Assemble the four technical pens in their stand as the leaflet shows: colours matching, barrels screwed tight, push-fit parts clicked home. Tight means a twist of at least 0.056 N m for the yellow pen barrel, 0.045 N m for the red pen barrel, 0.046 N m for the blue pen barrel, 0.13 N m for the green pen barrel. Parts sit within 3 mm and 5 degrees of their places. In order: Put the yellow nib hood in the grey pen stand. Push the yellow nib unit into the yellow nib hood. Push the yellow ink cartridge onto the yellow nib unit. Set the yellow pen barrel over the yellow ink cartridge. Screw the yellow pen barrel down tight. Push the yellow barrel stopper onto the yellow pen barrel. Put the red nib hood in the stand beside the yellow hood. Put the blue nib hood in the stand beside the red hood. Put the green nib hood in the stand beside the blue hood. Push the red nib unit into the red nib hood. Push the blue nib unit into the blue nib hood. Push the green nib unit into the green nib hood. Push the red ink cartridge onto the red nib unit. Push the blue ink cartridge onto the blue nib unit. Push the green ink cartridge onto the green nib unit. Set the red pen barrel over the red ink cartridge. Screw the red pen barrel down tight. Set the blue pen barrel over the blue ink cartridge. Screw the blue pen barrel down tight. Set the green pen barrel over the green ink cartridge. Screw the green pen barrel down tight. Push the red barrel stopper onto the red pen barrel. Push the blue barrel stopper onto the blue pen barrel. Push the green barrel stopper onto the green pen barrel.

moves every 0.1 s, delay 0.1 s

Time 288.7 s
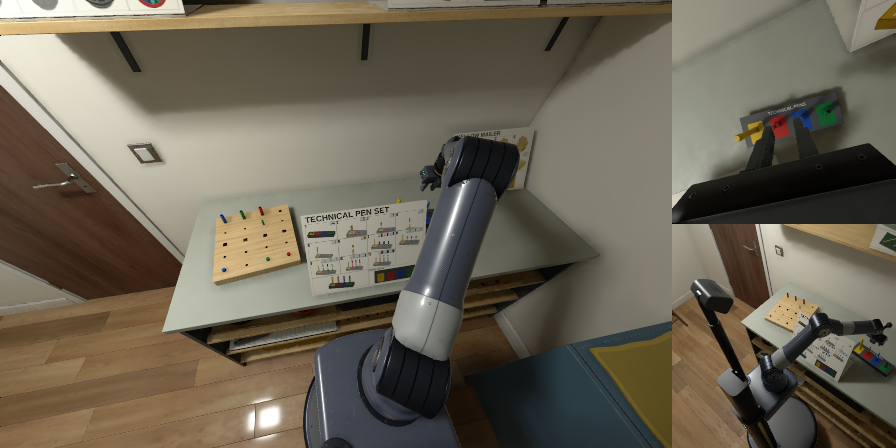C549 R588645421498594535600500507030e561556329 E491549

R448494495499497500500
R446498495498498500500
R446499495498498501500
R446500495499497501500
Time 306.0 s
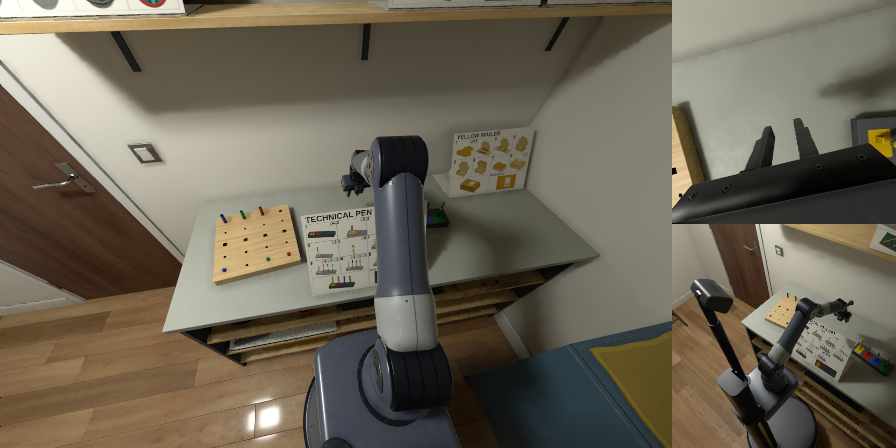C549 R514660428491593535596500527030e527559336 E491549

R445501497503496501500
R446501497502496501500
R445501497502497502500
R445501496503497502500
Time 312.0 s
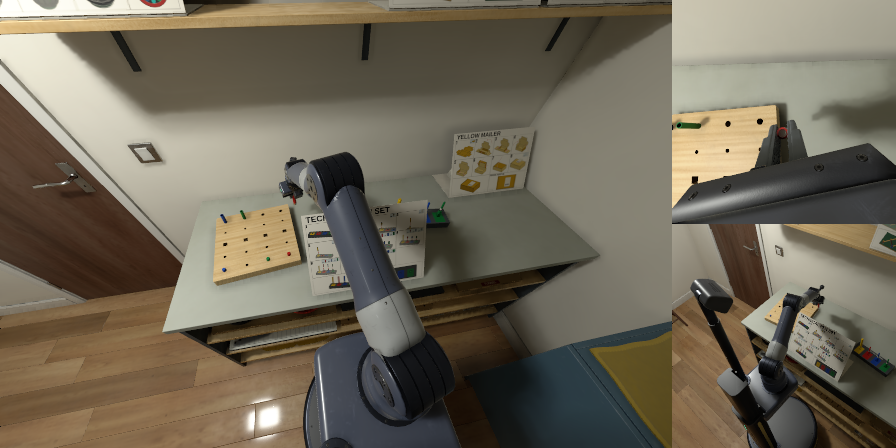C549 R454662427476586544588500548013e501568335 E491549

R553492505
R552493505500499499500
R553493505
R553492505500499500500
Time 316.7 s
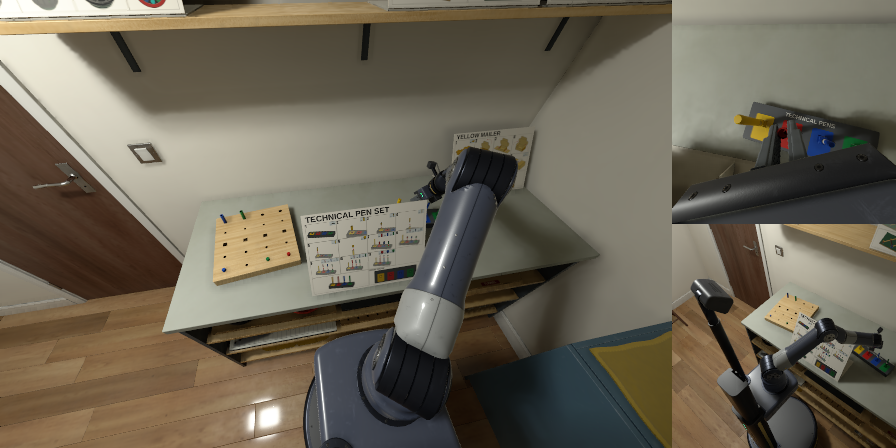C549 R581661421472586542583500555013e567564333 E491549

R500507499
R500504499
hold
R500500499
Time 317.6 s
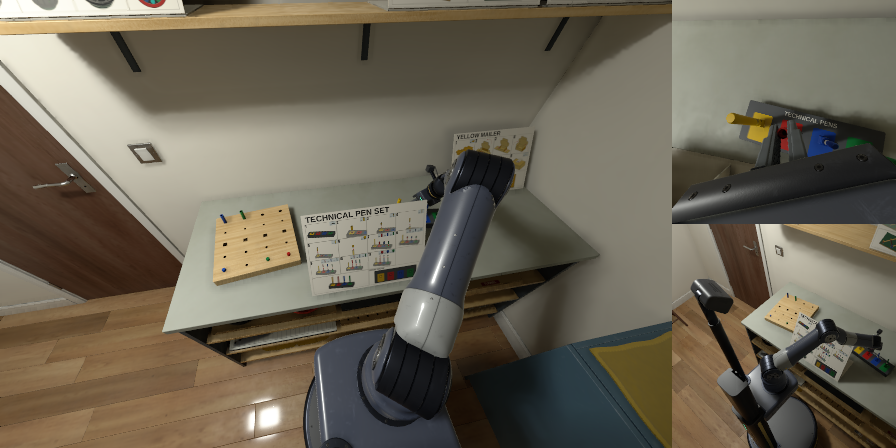C549 R581665421472586542583500555015e568566334 E491549

hold
R499499499499499499500
R499500498495494496500
R499500498491489493500
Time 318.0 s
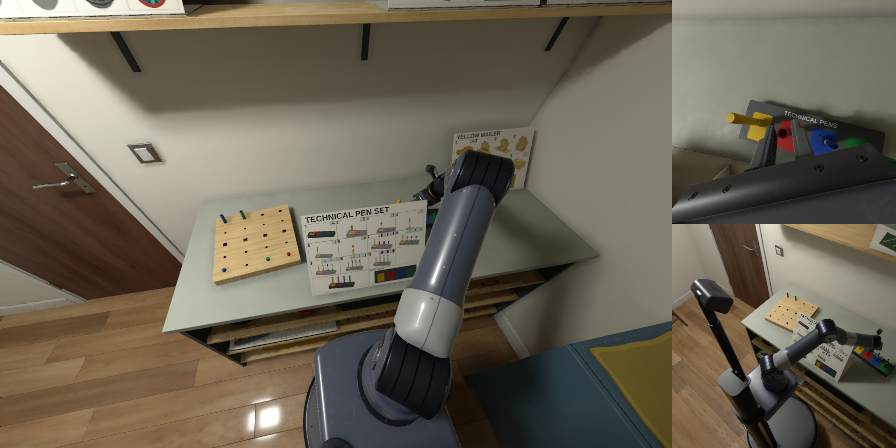C549 R581665421472587541583500556023e567566334 E491549

R500501498490487492500
R499501498490487491500
R500500499490487490500
R500499499490487490500
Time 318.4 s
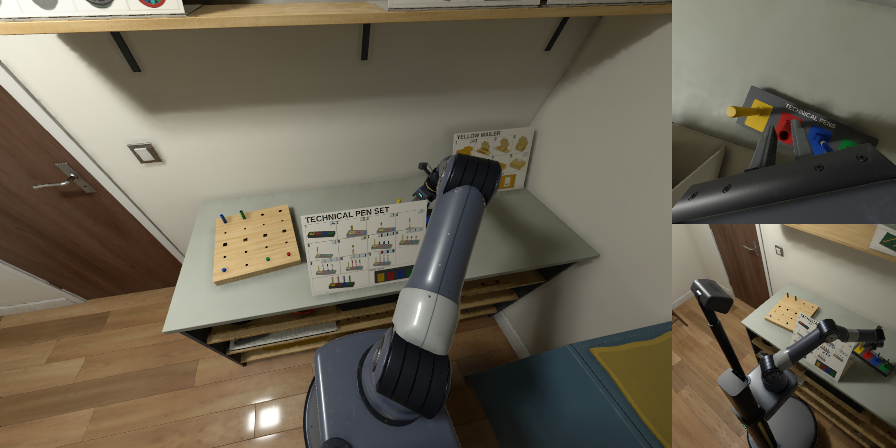C549 R581666421477594524571500570023e565570338 E491549

R500500499491487489500
R501500499492487489500
R501500499493487489500
R501499499494488489500
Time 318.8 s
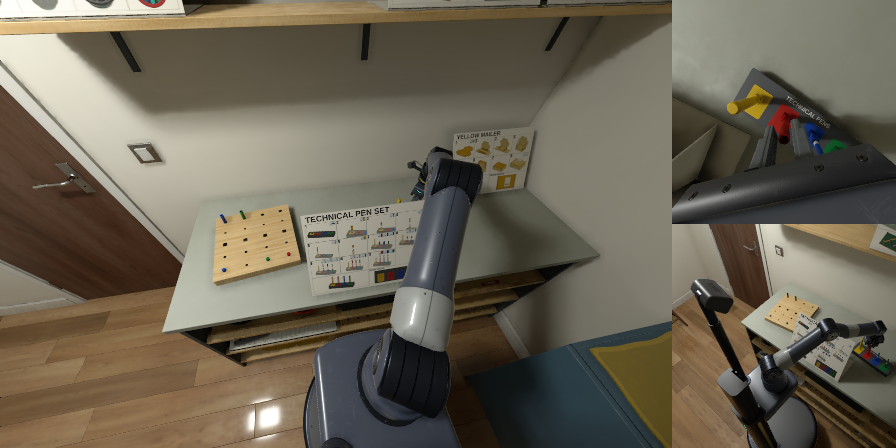C549 R581666421490599507556500583023e561576342 E491549

R501499499496493493500
R500499499
R500499500500499500500
R500499499500500500477
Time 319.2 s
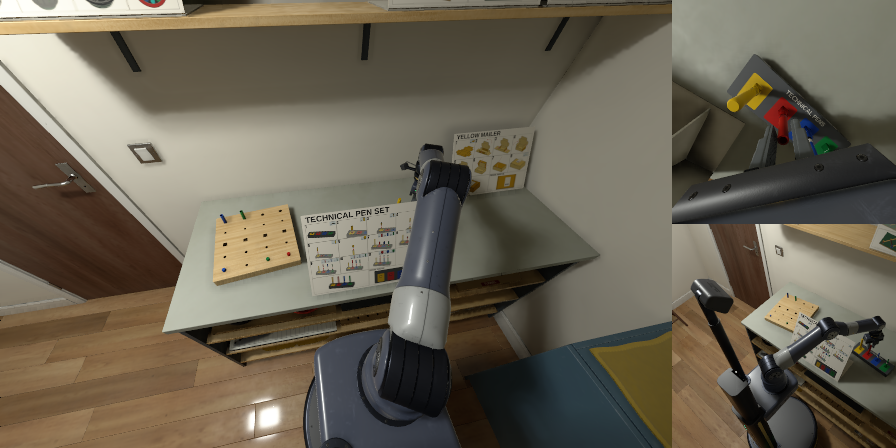C549 R582666421500600500546500589023e559578344 E491549

hold
hold
hold
R500499500500501500500
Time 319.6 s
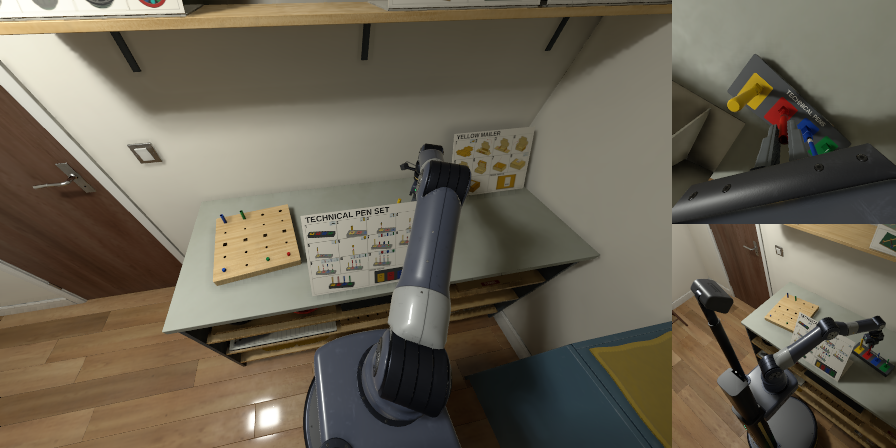C549 R582666421500600500546500589013e559578344 E491549

R500500500501507500500
R500500499501516500500
R500500499501531500500
R500500499501544500500
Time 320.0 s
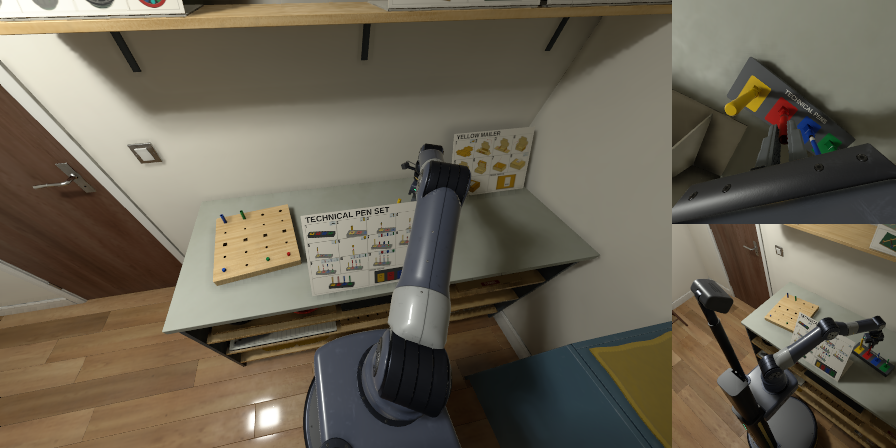C549 R582666421500600500553500585013e559578345 E491549

R499500499501549500500
R499500500501549500500
R500500500500549500500
R500500500501550501500
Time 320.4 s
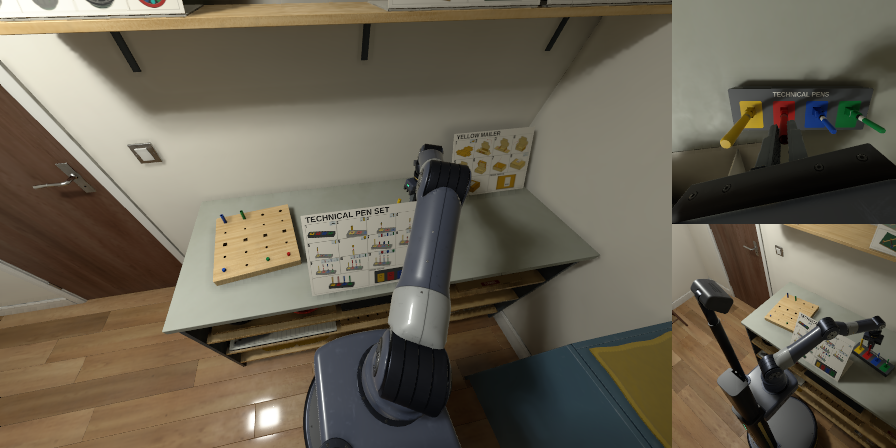C549 R581666421500600500597500526013e558578344 E491549

R500500499501550501500
R499500499501549500500
R499500499501550500500
R499500499501550501500
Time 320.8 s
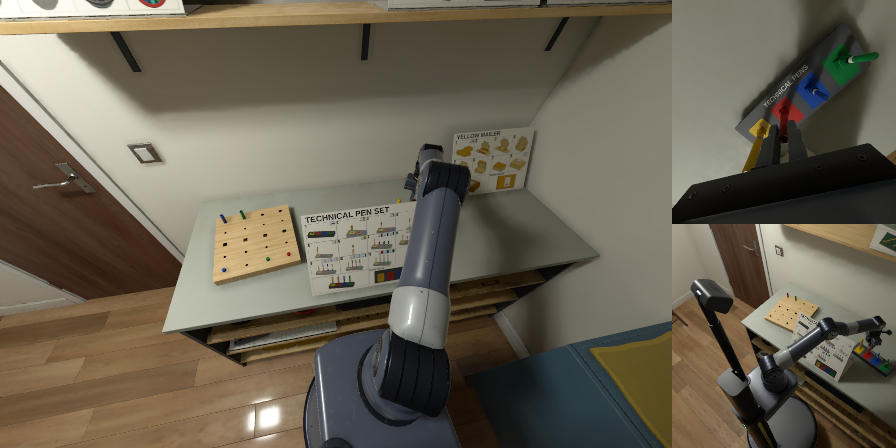C549 R582666421500600500588499452013e558578345 E491549

R500500500501550501500
R499500500501549501500
R499500500501549500500
R499500500501550500500
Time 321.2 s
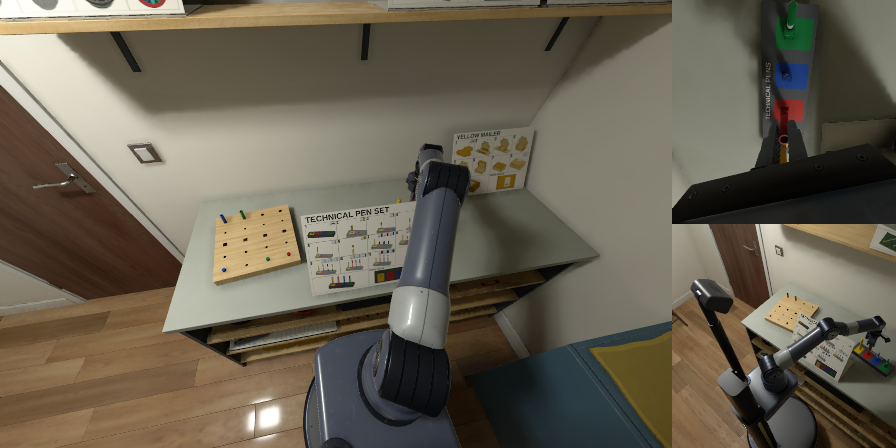C549 R582667421500600499531499405013e559578345 E491549

R499500500502550501500
R499500500502550501500
R499500500502549500500
R499500500501550500500
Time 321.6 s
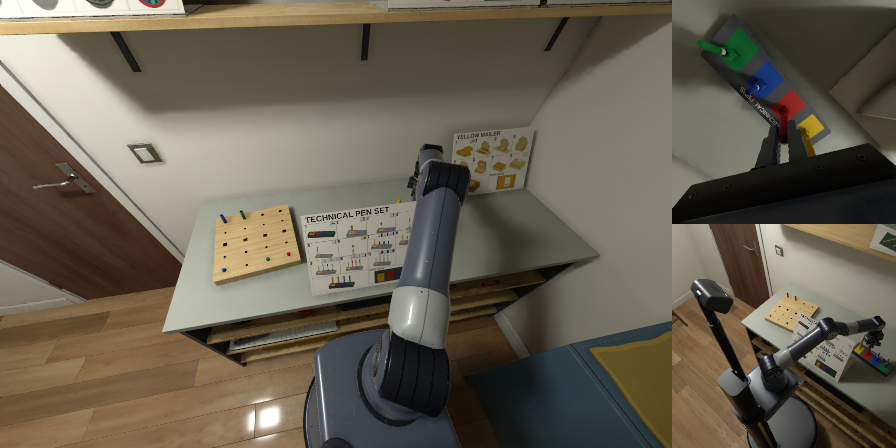C549 R582667421500600499457499410013e558578345 E491549

R500499501502550501500
R500499501502549501500
R500499501502549500500
R499500501502546500500
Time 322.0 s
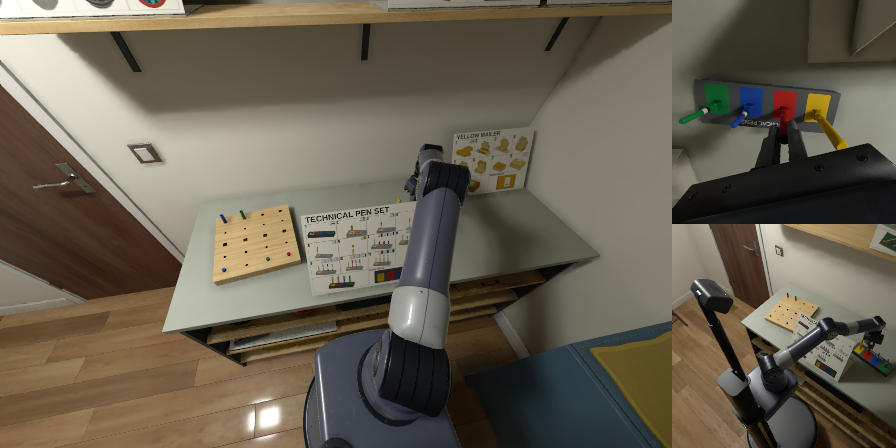C549 R582667420500600499406500465013e559578345 E491549

R500499501502529500500
R500499501501510500500
hold
hold
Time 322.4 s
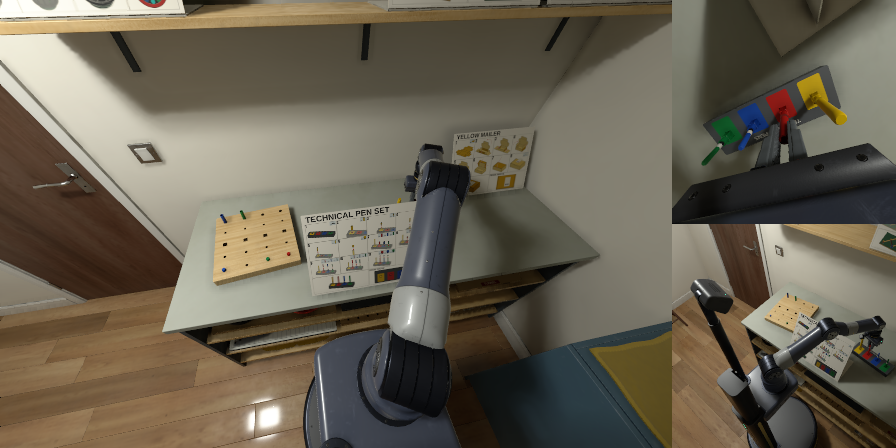C549 R582667420500600499400500509013e559579345 E491549

R500499501502499500510
hold
hold
hold
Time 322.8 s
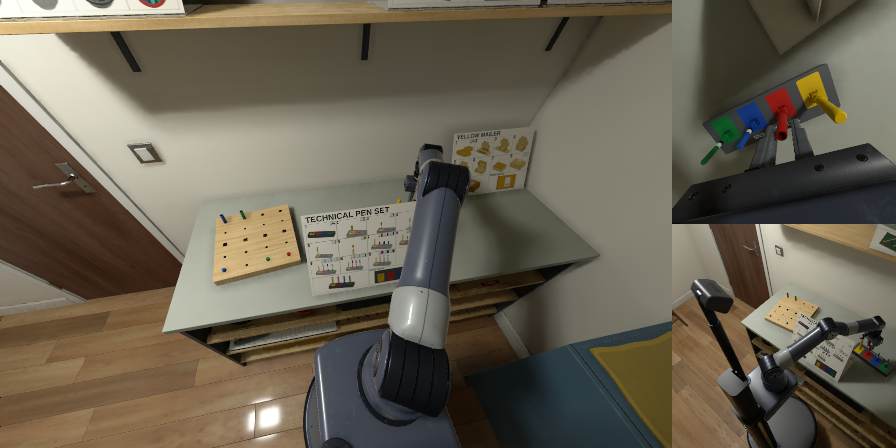C549 R581667421500600499400500509022e559578345 E491549

R500499498500496500500
R500499498500478500500
R500499499500459500500
R500499499500451500500
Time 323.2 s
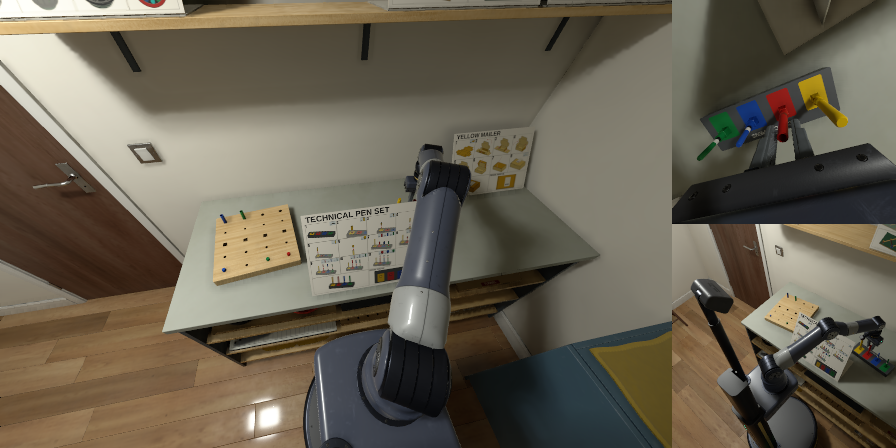C549 R581667421500600500400500502023e559578344 E491549

R500499499500450500500
R500499499500449500500
R500499500500449500500
R500499499500449500500
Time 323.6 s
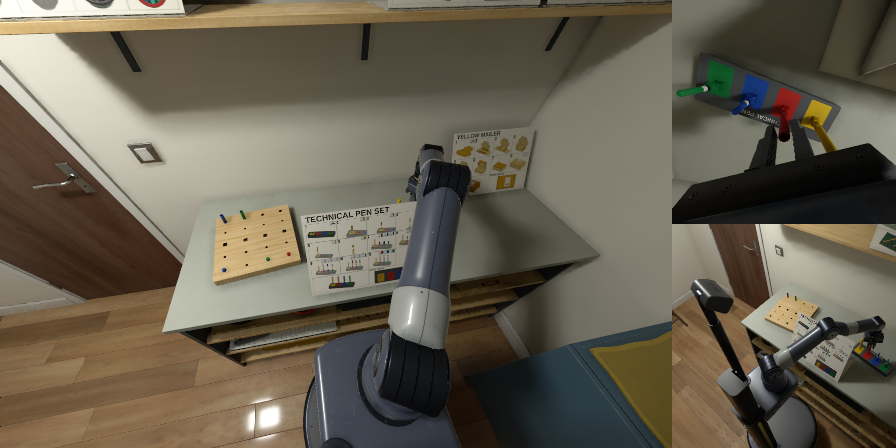C549 R582667421500600500425500434023e559578344 E491549

R499500499500449500500
R500499499500449500500
R500499499499449500500
R500499499499449500500
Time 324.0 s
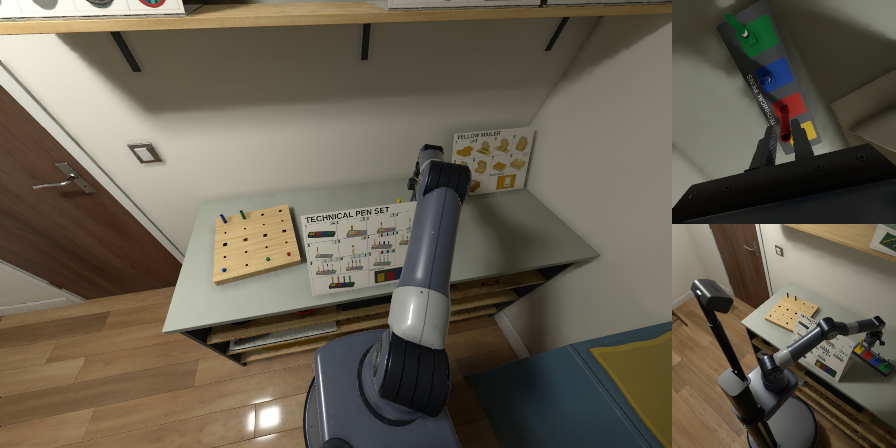C549 R582667421500600500503500400023e559578344 E491549

R499500499500449500500
R500499499500449500500
R500499499500449500500
R500499499500448500500
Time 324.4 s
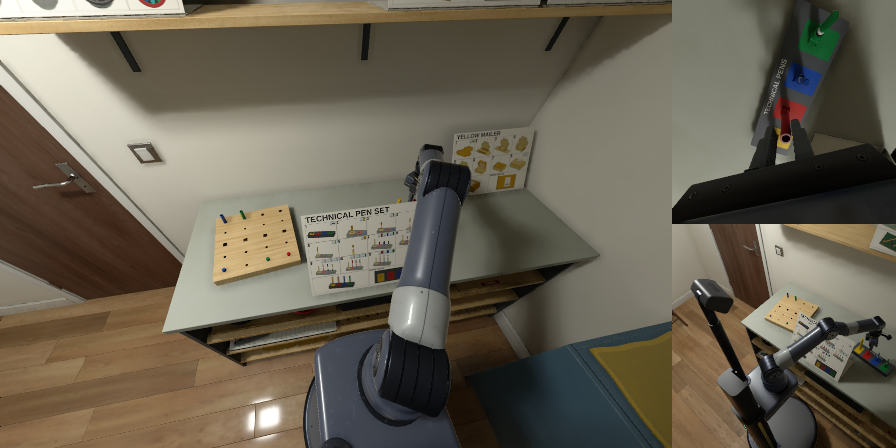C549 R582667421500600500573500431023e559578344 E491549

R500499499500449500500
R500499499500450499500
R500499499500449499500
R499499499500448500500
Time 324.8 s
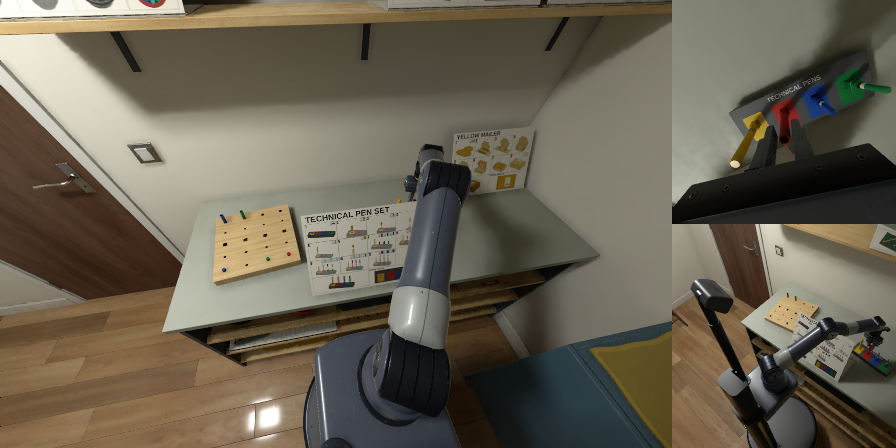C549 R582667421500600500600500502023e559578344 E491549

R500499499499449500500
R500499499499449500500
R500499499500449500500
R500499499500449500500
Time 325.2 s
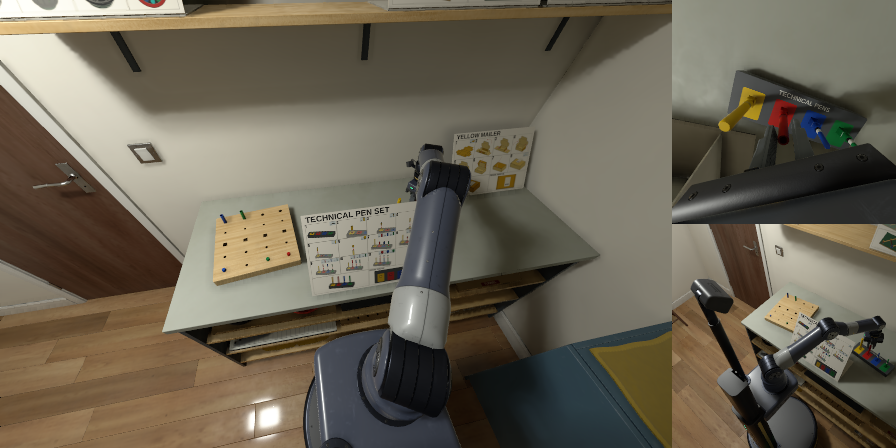C549 R581667421500600500569500573023e559578345 E491549

R500499499500449500500
R499500499500448500500
R500499499500449500500
R500499499500449500500
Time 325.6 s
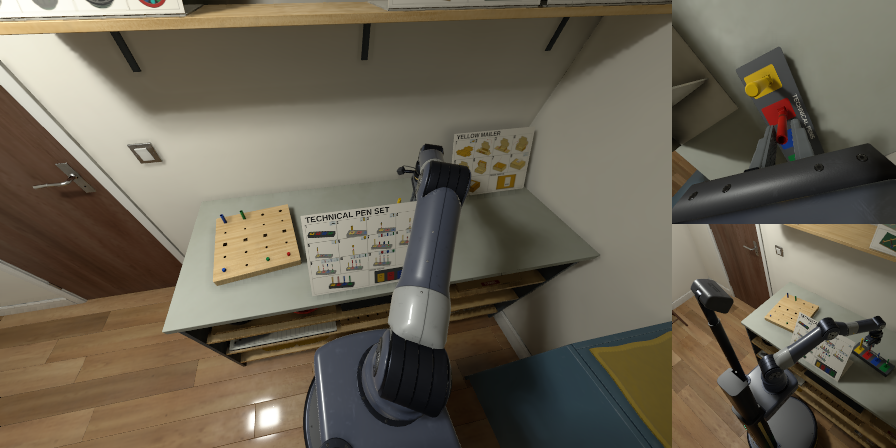C549 R582667421500600500507500600023e559578344 E491549

R500499499500449500500
R500499499500449499500
R500499499500452499500
R499499499500471500500
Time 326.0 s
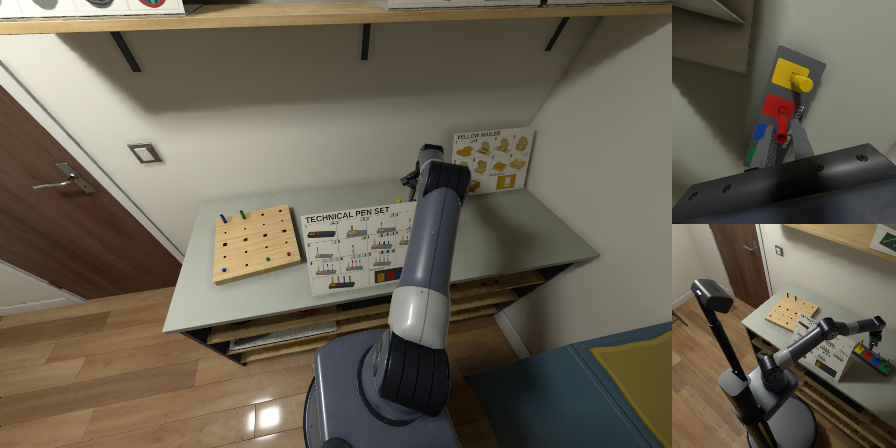C549 R582667421500600500428500569023e559578344 E491549

R500499499500490500500
hold
R500499499500500500477
hold
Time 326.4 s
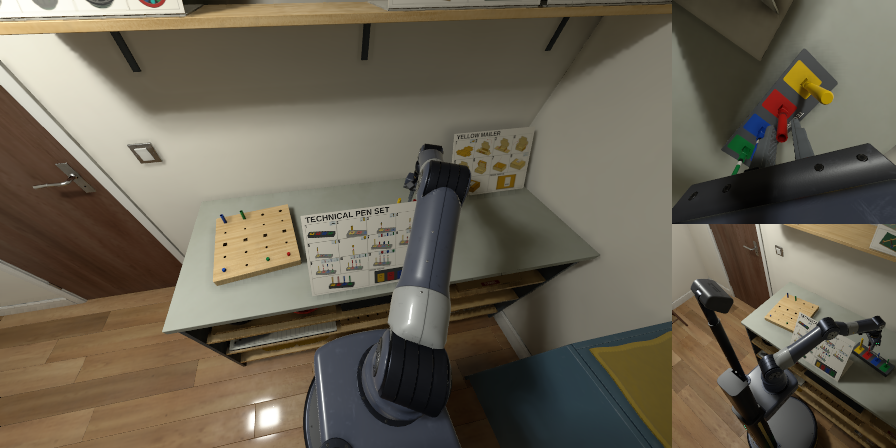C549 R582667421500600500412500548023e559578344 E491549

hold
hold
R500500499500502500500
R500500499500508500500
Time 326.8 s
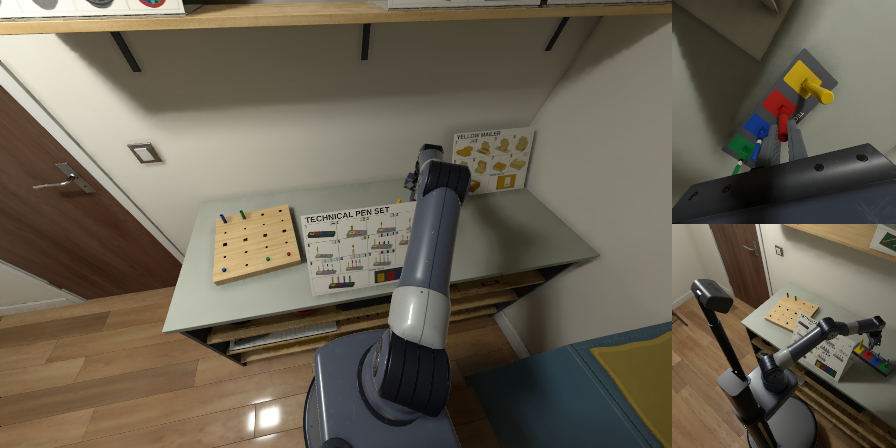C549 R582667421500600500412500548013e559578344 E491549

R499500499501517500500
R499501499501533500500
R500501499501546501500
R500500499501552501500
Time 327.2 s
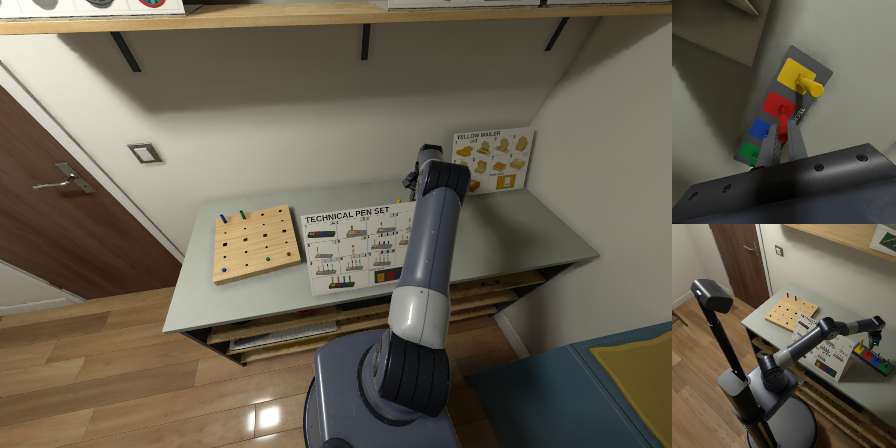C549 R582667421501600500429501571013e558578345 E491549

R499500499501554501500
R499500500501554501500
R499500500501554501500
R499500500501554501500
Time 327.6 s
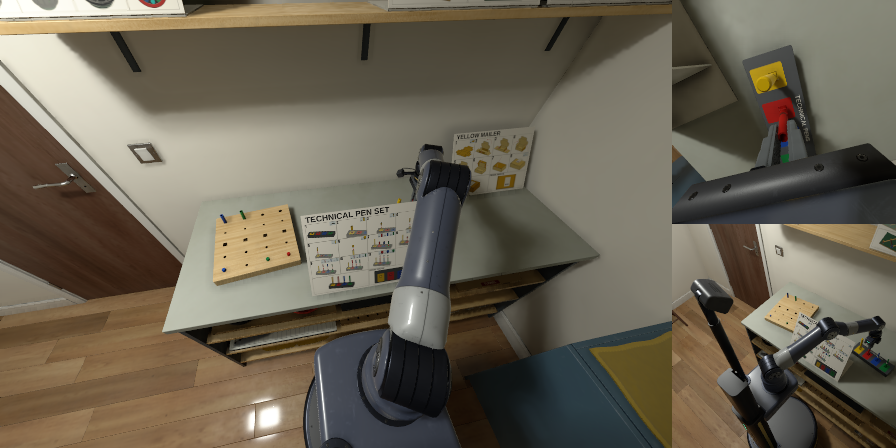C549 R582667421500600500492500600013e559578345 E491549

R499500500501554500500
R499500501501554500500
R499500501502554501500
R499500501502553501500
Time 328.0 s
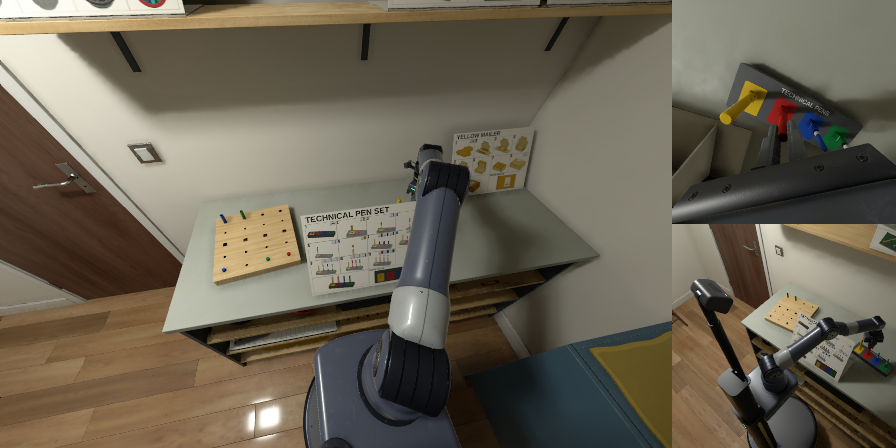C549 R582667420501600499575500567013e558579345 E491549

R499500501502554500500
R499500501502554500500
R500500501502554500500
R500500501502554500500
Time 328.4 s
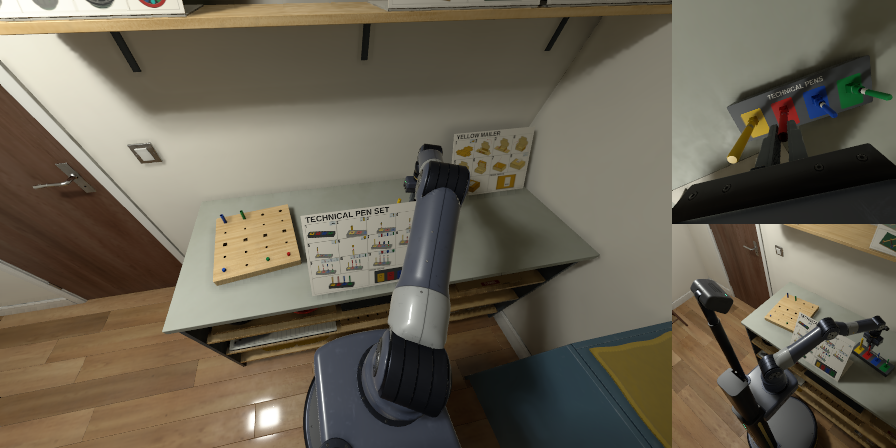C549 R581667420500600499600500491013e558578345 E491549

R500500501502554500500
R500500501502553500500
R501500501502553500500
R501500501502554500500
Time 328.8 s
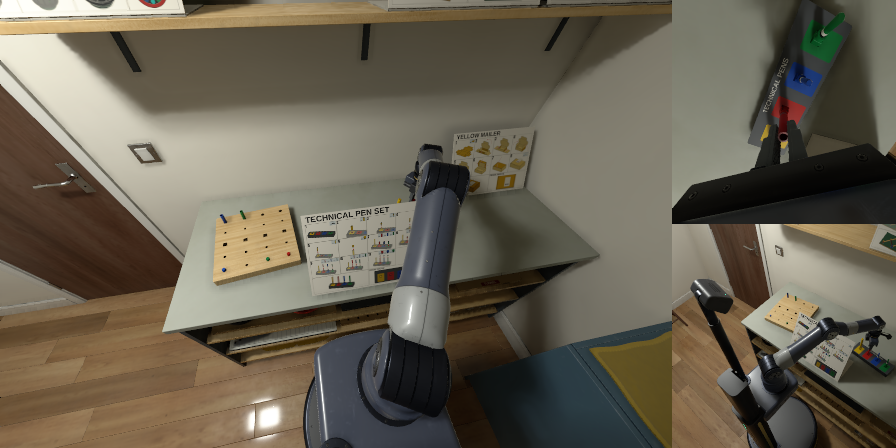C549 R581667420500600499570499428013e559579345 E491549

R501500500502554499500
R500500500501553499500
R500500500501554500500
R501500500501554500500
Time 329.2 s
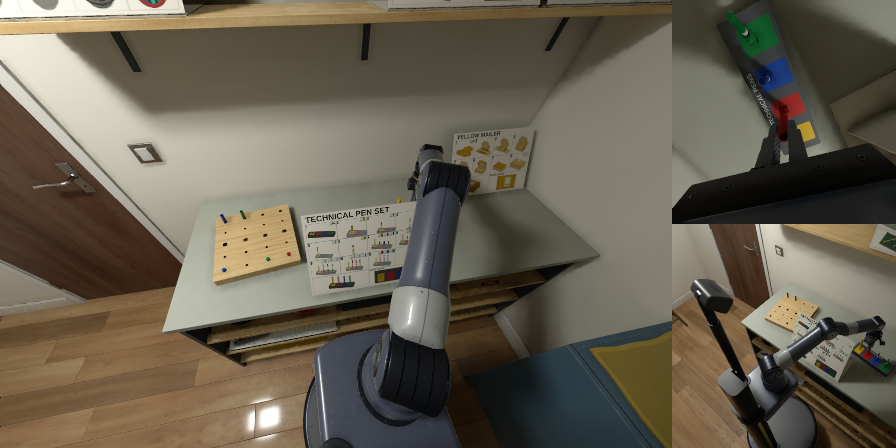C549 R581667421500600499495499400013e559578345 E491549

R501500500501553500500
R500500500501554499500
R500500499501554499500
R500500499501554500500
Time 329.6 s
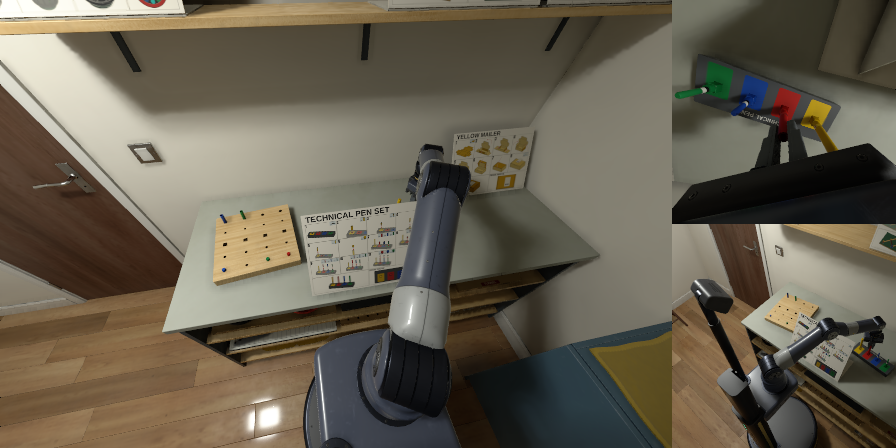C549 R581667421500600499418499443013e559579345 E491549

R500500499501550500500
R500500499500531500500
R500500500500510500500
hold
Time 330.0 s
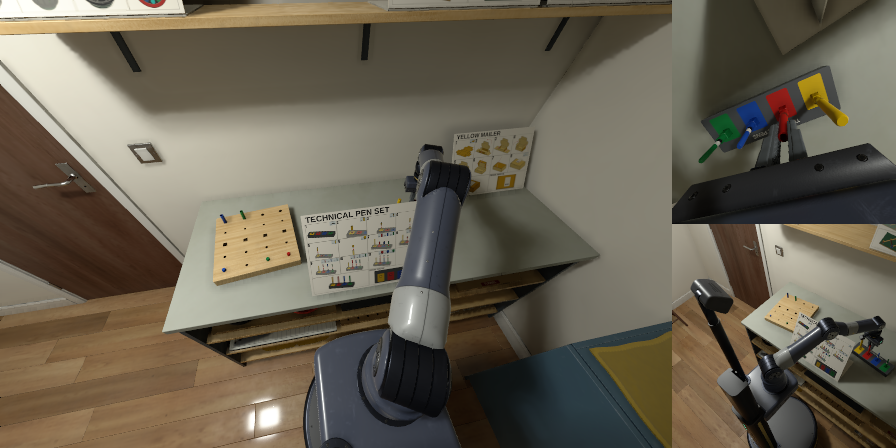C549 R582667421500600500400500507013e559578345 E491549

R499500499
R499500499501500500500
hold
hold
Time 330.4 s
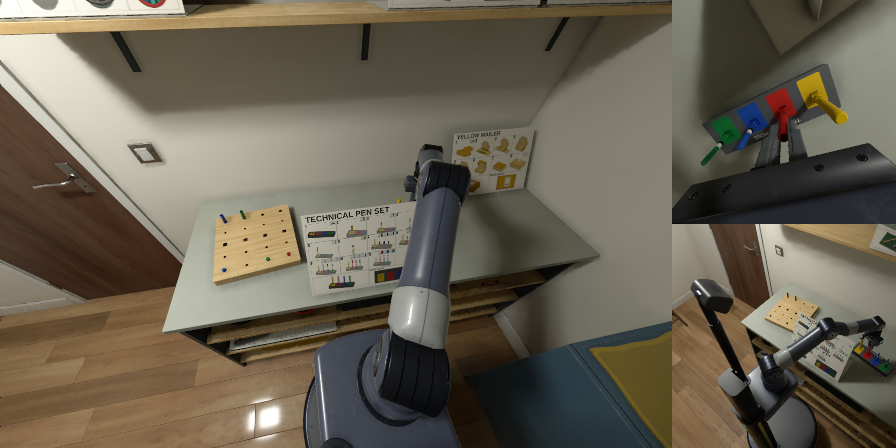C549 R582667421500600500400500508013e559578345 E491549

R500500499500500500510
hold
hold
hold
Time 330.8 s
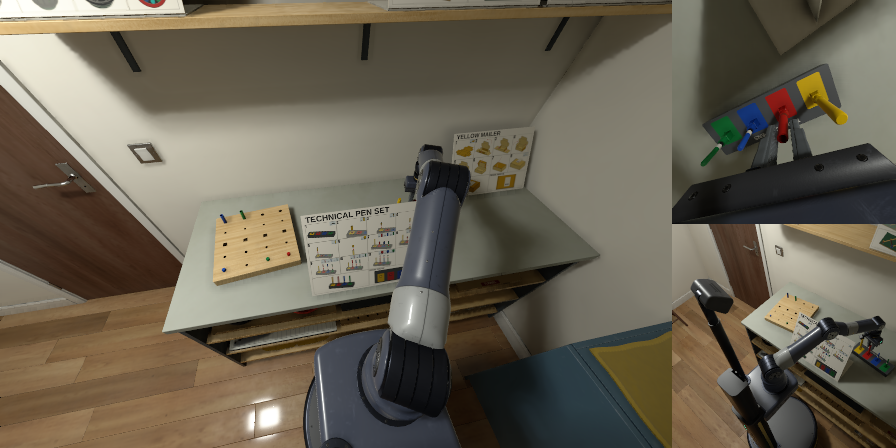C549 R581667421500600500400500509023e559578345 E491549

R500498499501496500500
R500498499500478500500
R500499500500459500500
R500499500500450500500
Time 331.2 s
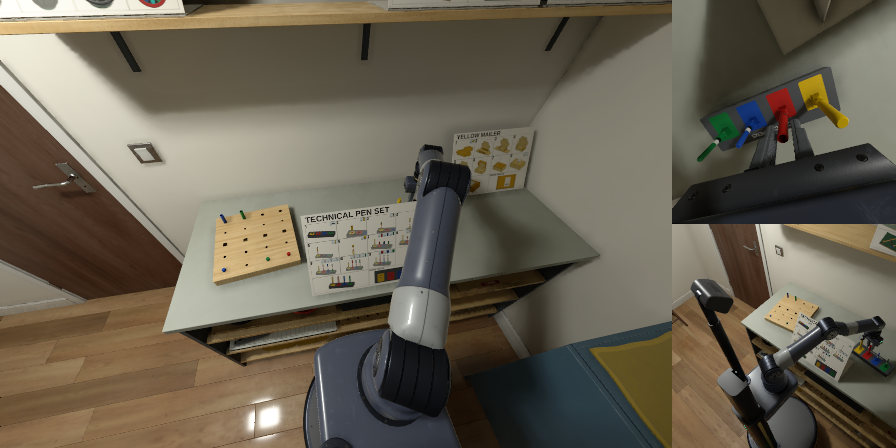C549 R582667421500600500400500495023e559578344 E491549

R500499499500449500500
R500499498500449500500
R500499499500449500500
R500499499499449500500
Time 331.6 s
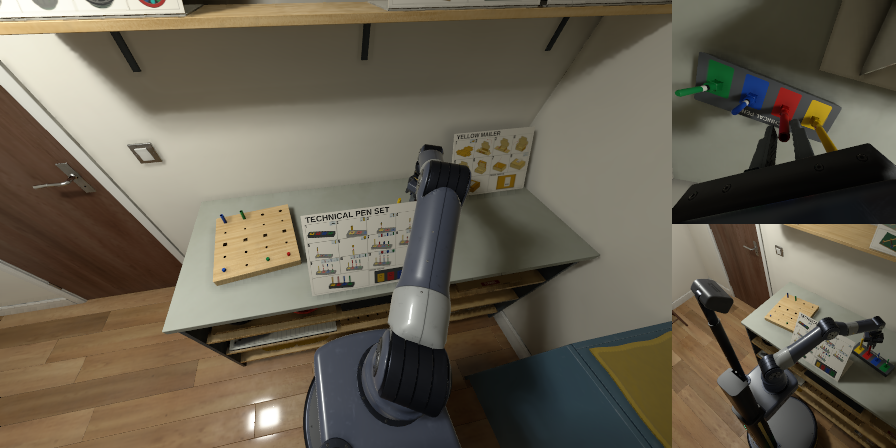C549 R582667421500600500432500427023e559578344 E491549

R500499499499449500500
R499499499500449500500
R499499499500449500500
R500499499500449500500
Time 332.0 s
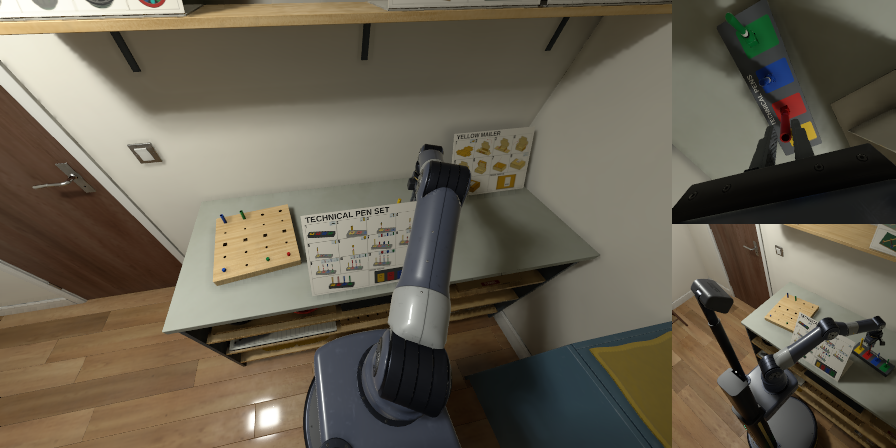C549 R582667421500600500494500400023e559578344 E491549

R500500499500449500500
R500499499500449500500
R500499499500449500500
R500499499500449500500
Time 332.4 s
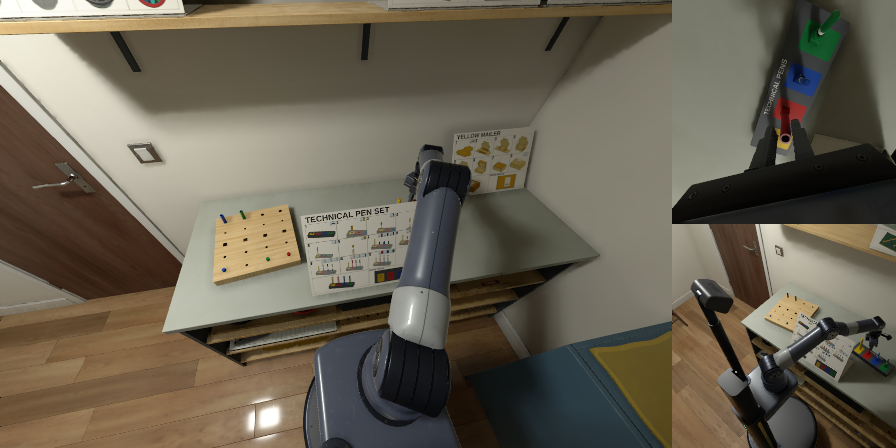C549 R581667421500600500573500432023e559578344 E491549

R500499499500449499500
R500499499500449499500
R499499499499449500500
R500499499499449500500
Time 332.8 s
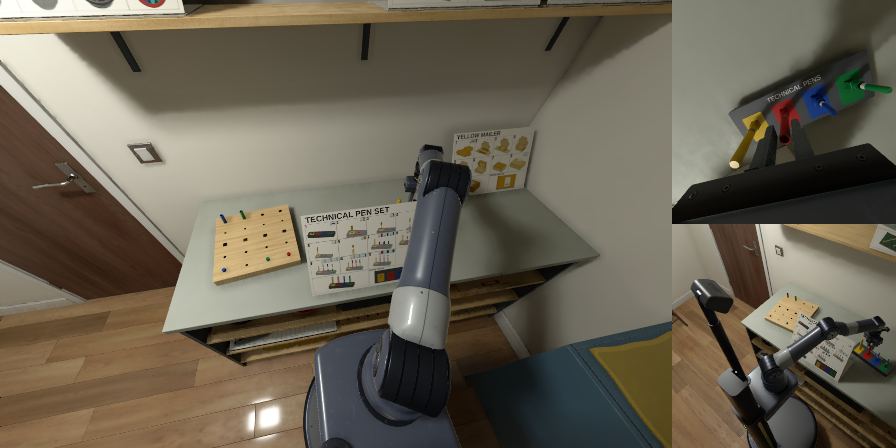C549 R582667421500600501600500503023e559578344 E491549

R500499499500449500500
R500499499500449500500
R500499499500449500500
R500500499500449500500
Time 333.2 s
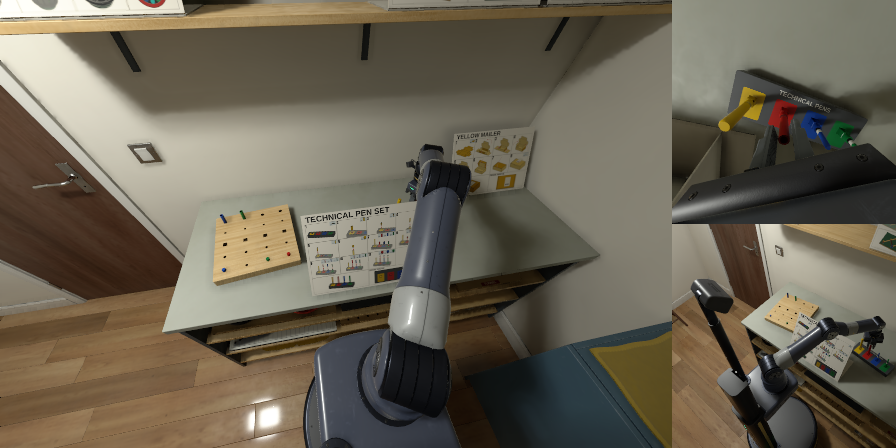C549 R581667421500600500575500566023e559578344 E491549

R500500499500449499500
R500499499500449499500
R499499499500449500500
R500499499500449500500
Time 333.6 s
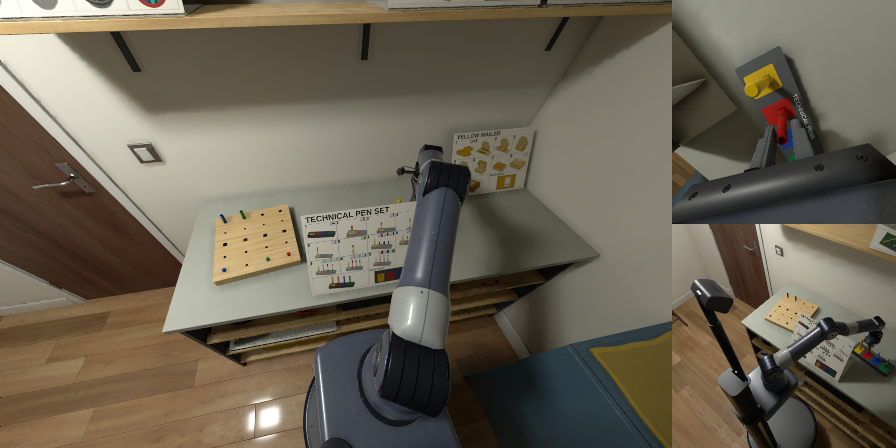C549 R582667421500600500498500600023e559578344 E491549

R500499499500449500500
R500499499500449500500
R500499499500452500500
R500499499500471500500
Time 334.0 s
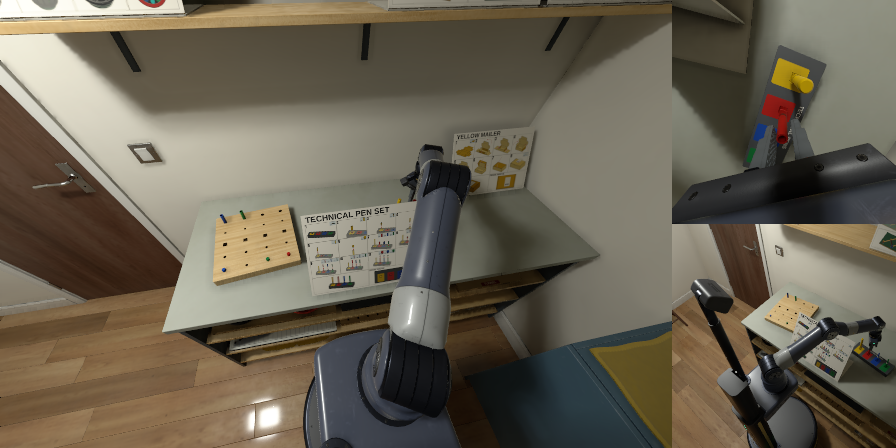C549 R581667421500600500428500569023e559578344 E491549

R500499499500490500500
hold
R500499499500500500477
hold
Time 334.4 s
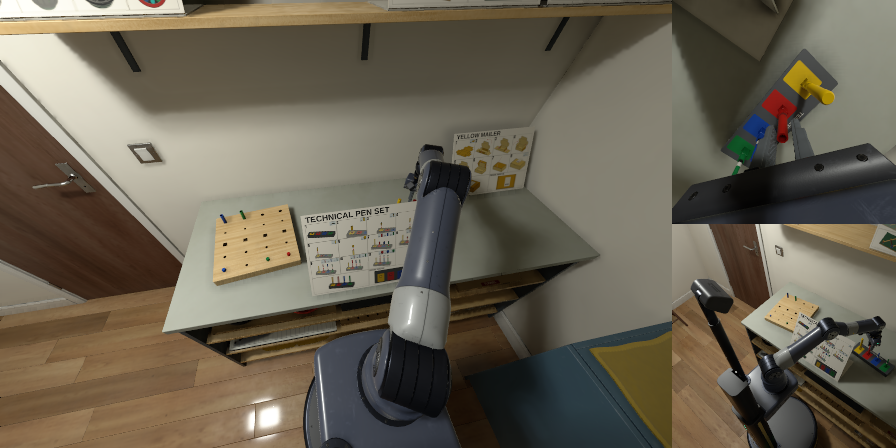C549 R582667421500600500412500548023e559578344 E491549

hold
hold
R499499499500502500500
R499500499500508500500
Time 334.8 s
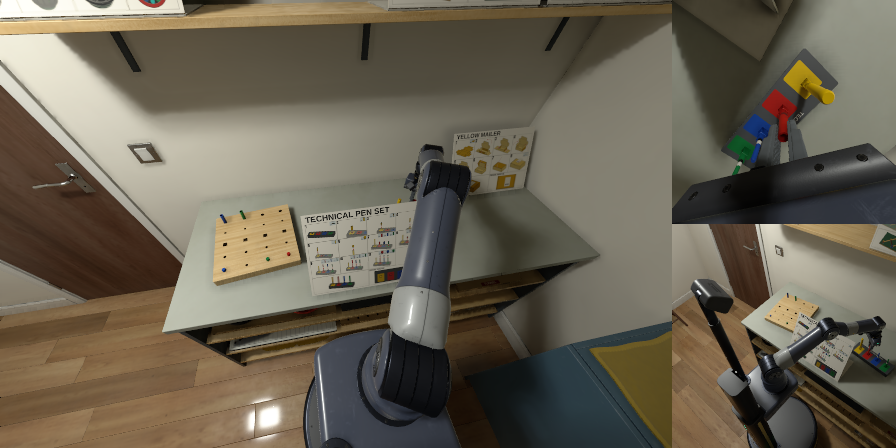C549 R582667421500600500412500548013e559578344 E491549

R499500499500517500500
R499500499500533500500
R499500499501546500500
R500500499501552500500
